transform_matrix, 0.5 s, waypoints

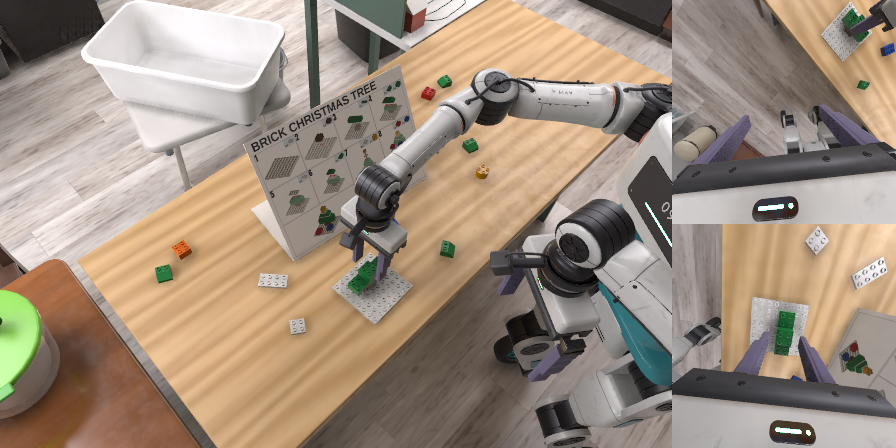R 600 -129 82, 0 0 -100, 62 -78 0, 54. L 420 132 289, 0 0 -100, 0 -100 0, 128. Base. Camera 738 399 1001, -7 -57 -82, -99 13 0
right matrix: 0.782 0.623 0.000 0.600 0.623 -0.782 0.000 -0.129 0.000 0.000 -1.000 0.082; gripper: 0.054
left matrix: 1.000 0.001 0.000 0.420 0.001 -1.000 -0.001 0.132 0.000 0.001 -1.000 0.289; gripper: 0.128
base: 0.000 0.000 0.000

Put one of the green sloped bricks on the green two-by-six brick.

right matrix: 0.784 0.621 0.000 0.531 0.621 -0.784 0.000 -0.191 0.000 0.000 -1.000 0.132
left matrix: 1.000 0.001 -0.001 0.421 0.001 -1.000 -0.001 0.131 -0.001 0.001 -1.000 0.290
